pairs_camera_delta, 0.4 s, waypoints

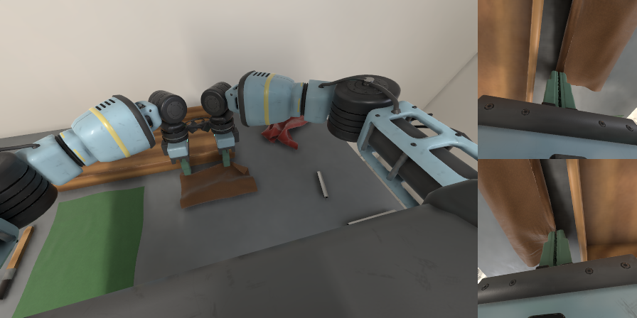R -41 9 590, 5 79 62, -24 -59 77, 2. L -164 36 569, 5 79 62, 23 59 -77, 1. Base. Head -14 52. Camera 499, 0 -62 -78

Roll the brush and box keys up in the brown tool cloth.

R: position x=+0 y=+9 z=+4 rotation rx=-4.2 ry=+0.8 rz=-0.6 grip=+1 | L: position x=+2 y=+8 z=+5 rotation rx=-4.2 ry=+0.7 rz=-0.6 grip=+2
